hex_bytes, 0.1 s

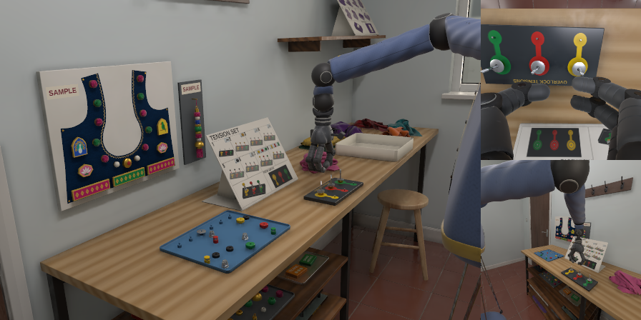R 296 477 1568, 0 100 0, -62 0 -78, 29, tips 0 -27 158, 15 24 160, -15 25 160. Camera 581, -1 26 96, 100 4 0

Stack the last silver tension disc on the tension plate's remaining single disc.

7C092C7F68007FF841CF6800800800800800800800800800
